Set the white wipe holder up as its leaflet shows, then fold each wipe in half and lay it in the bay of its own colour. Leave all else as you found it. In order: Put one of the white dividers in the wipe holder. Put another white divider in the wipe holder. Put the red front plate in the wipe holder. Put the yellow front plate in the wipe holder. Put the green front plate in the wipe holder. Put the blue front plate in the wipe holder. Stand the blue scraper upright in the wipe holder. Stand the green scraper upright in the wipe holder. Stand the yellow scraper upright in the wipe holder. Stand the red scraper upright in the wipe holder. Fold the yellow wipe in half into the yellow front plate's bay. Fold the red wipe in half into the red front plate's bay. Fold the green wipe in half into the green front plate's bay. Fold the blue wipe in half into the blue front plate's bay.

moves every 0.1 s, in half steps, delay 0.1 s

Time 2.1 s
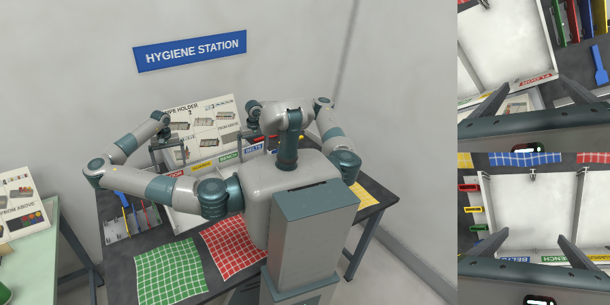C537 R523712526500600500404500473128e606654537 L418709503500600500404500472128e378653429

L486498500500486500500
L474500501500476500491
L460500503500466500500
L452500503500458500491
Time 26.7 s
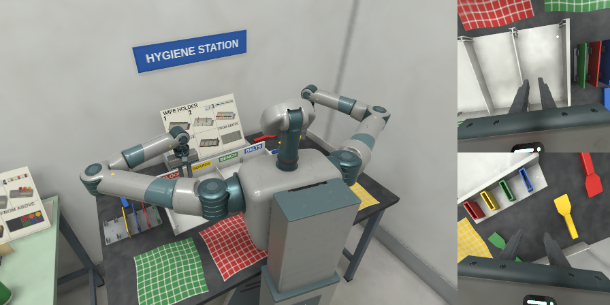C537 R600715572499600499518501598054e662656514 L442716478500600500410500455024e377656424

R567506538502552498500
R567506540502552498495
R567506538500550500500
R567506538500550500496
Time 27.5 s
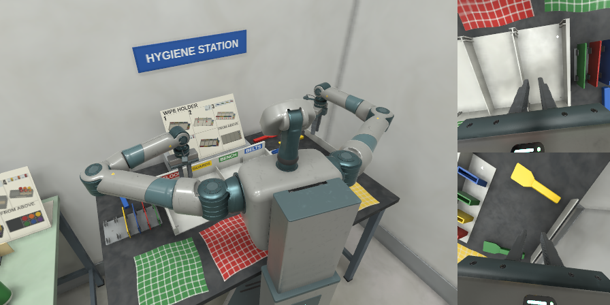C537 R621718585499600499568501573036e665656512 L442715478500600500410500455024e377656424

R563510536502548500500
R557516533502544500500
R543530523502532500500
R526542515500520498500
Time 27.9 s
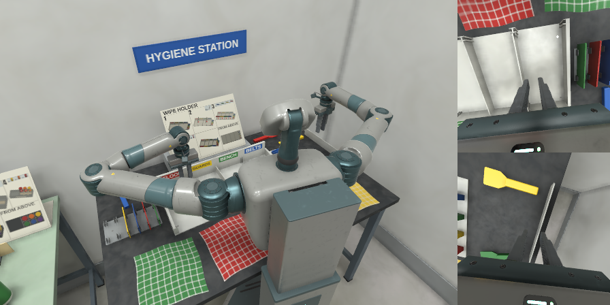C537 R631720591499600500585501552033e664657513 L442715478500600500410500455024e377656424

R512552506500510498500
R504552502
R500540500
R500526498
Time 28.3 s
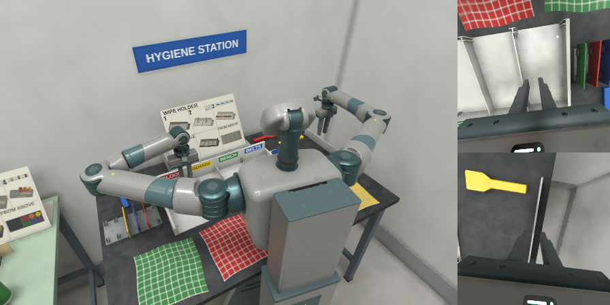C537 R635727594500600499590500544033e663660513 L442715478500600500410500455024e377656424

hold
hold
hold
hold
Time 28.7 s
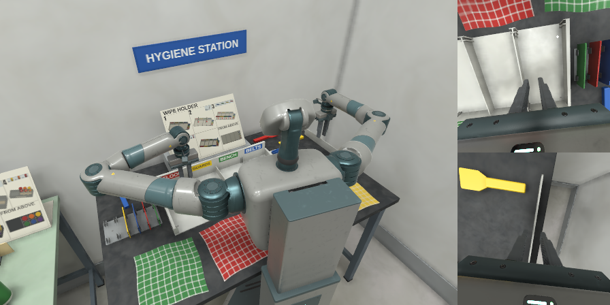C537 R635731594500600500590500544033e663662513 L442715478500600500410500455024e377656424

hold
hold
R500496496
R500494494
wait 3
R500498498
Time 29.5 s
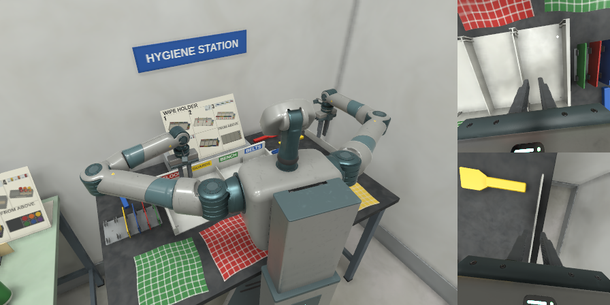C537 R635731593500600500590500544033e664662513 L442715478500600500410500455024e377656424

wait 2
R500500498
R500508498500500500496
R500520498
R500534498502500500494
R500544500
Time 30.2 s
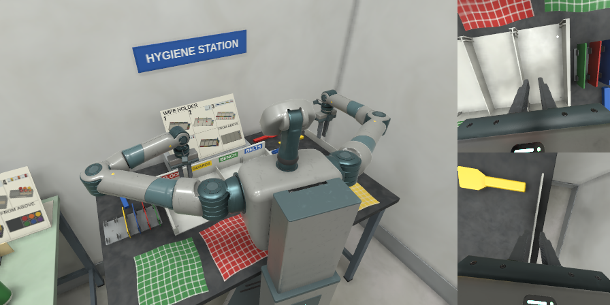C537 R635733593500600500590500544025e664662513 L442715478500600500410500455024e377656424

R500546500502500500497
R500544500
R500536498
R500524498
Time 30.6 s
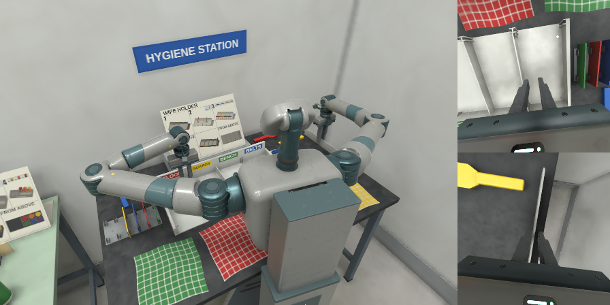C537 R635740594500600500590500544022e663665513 L442715478500600500410500455024e377656424

hold
R500504498
hold
R500498498500500500478
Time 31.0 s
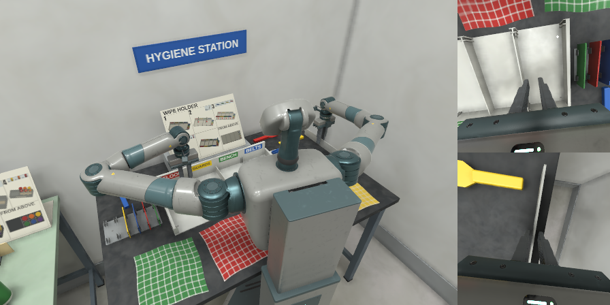C537 R635743593500600500590500544022e663666513 L442715478500600500410500455024e377656424

hold
hold
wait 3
R500494498
R500488498
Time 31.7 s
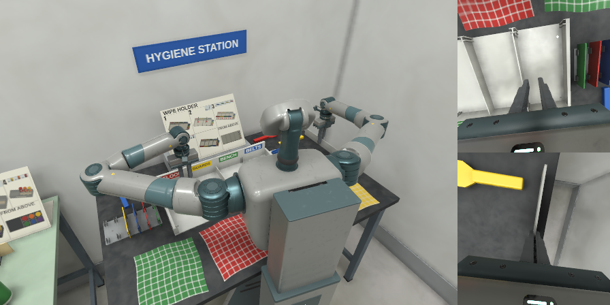C537 R635743594500600500590500544003e663667513 L442715478500600500410500455024e377656424

R500468496
R500446496e500476502
R498426494e502468500
R494416490e504462498
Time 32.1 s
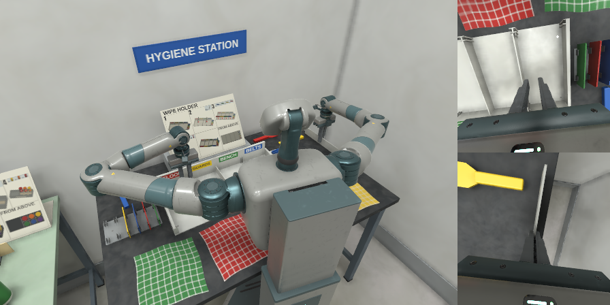C537 R635739593500600500590500544003e664665513 L442715478500600500410500455024e377656424

R481420476
R467432459
R446446437
R432458420
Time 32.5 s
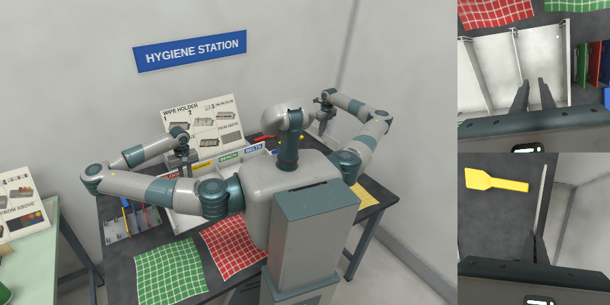C537 R633727591500600501590499544003e666659511 L442716478500600500410500455024e377656424

R420466408
R415470400498500502500
R411474400
R409476404
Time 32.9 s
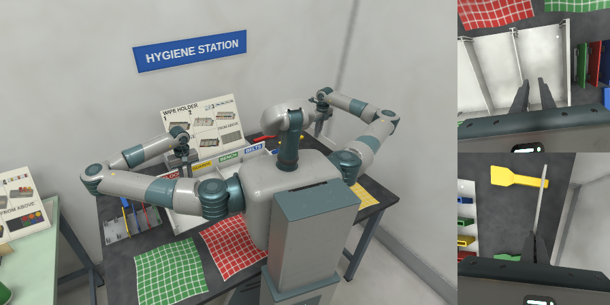C537 R621721578501600501590499544003e670658507 L442715478500600500410500455024e377656424

R404482411
R398488419
R390492423e469496531
R384496425e459494539
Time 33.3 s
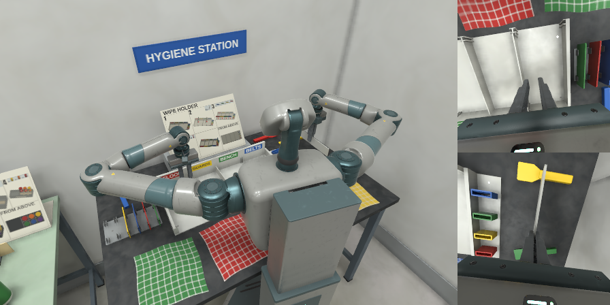C537 R607718564500600501590499544003e671657507 L442715478500600500410500455024e377656424

R384496427
R384498429
R386498431
R388498431
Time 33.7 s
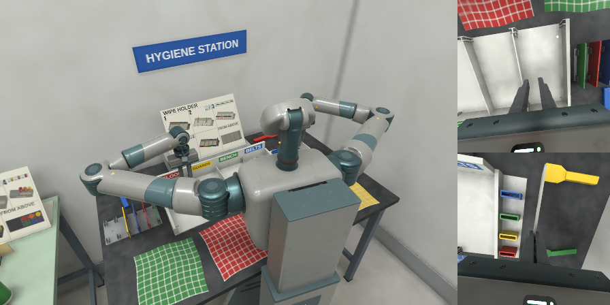C537 R588718552500600501590500544003e664657513 L442716478500600500410500455024e377656424

R386498431
R384498429e415498556
R384498429e409496554
R386498429
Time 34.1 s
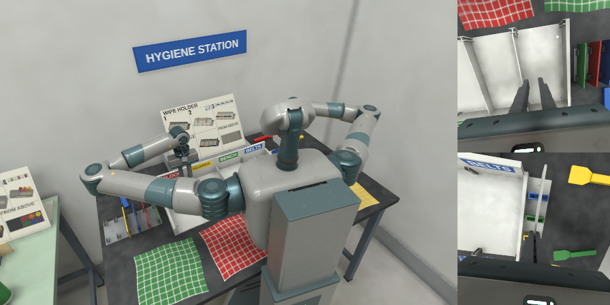C537 R570718541500600500590500544003e652657521 L442716478500600500410500455024e377656424

R388498431
R392498433
R396502439
R403504445
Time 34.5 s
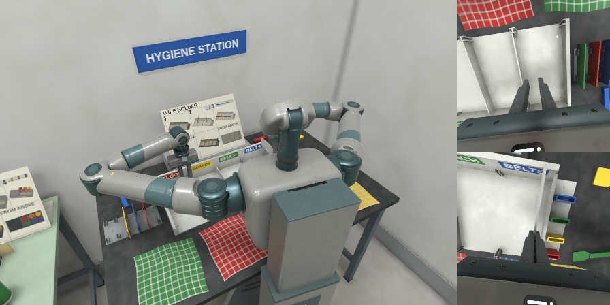C537 R552718531500600500590500544003e637656529 L441716478500600500410500455024e377655424

R411508452
R419512460e411502524
R425514464e414504518
R431518470
